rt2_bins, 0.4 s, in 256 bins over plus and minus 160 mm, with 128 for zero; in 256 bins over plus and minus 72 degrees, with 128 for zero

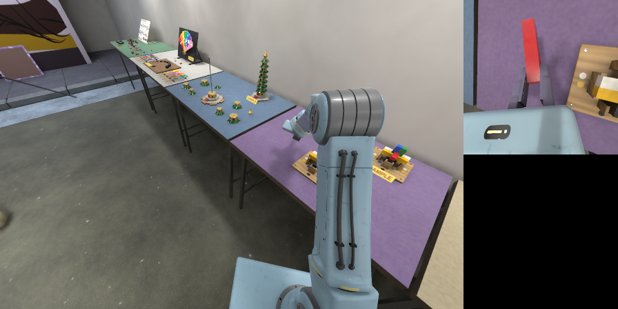R 714 11 116, 66 -15 -74, -35 -93 -12, 18. Camera 20 201 618, 69 14 -71, 20 -98 0

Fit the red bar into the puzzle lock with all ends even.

0 63 131 131 124 128 116 255
